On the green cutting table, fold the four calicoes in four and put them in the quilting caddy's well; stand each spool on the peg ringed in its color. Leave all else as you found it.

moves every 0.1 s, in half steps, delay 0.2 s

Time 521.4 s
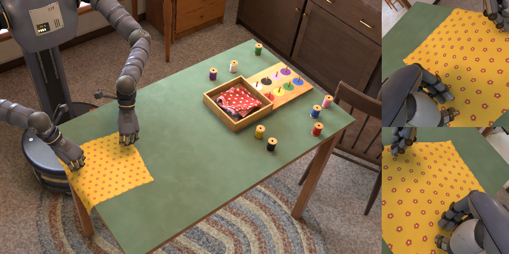C548 R408820486495598517588512454011t515533624i521560626m504560625r487561622l472563609e316767515 L447820513485598509479488597012t515467624i521440625m504439625r487439622l473437609e460779609

R511502487 L511504487 B494500500
R512504489 L511504487 B495500500
R510504489 L510504489 B496500500
R507504492 L507504492
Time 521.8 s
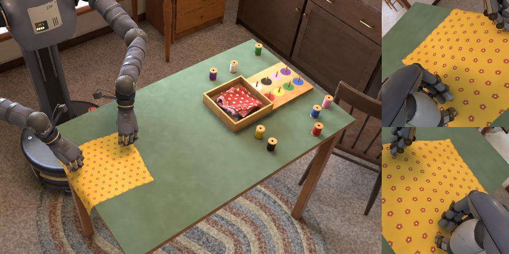C548 R407820486495598517588512453011t515533624i521560626m504560625r487561622l472563609e316767517 L447820513485598509479488597012t515467624i521440625m504439625r487439622l473437609e456778609

hold
R504504495
hold
L504504495
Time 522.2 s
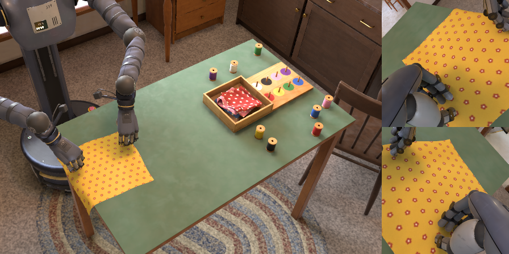C548 R407820486495598517588512453011t515533624i521560626m504560625r487561622l472563609e317767518 L447820513485599509479488597012t515467624i521440625m504439625r487439622l473437609e455778610

hold
hold
hold
R505512498 L504512493
R506518500500498500500 L508518490
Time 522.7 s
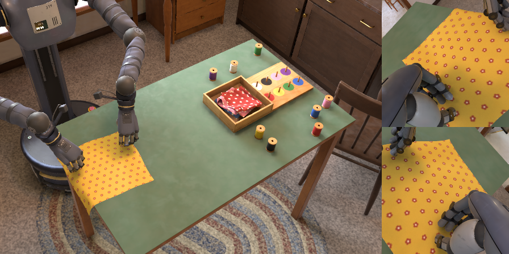C548 R407820485495599517588512453011t515533624i521560626m504560625r487561622l472563609e317767518 L447820513485599509479488597012t515467624i521440625m504439625r487439622l473437609e455778610

R507518498 L507520492
R504516495 L504516493
R503514497 L502514494
R501512498m500501500 L501512496
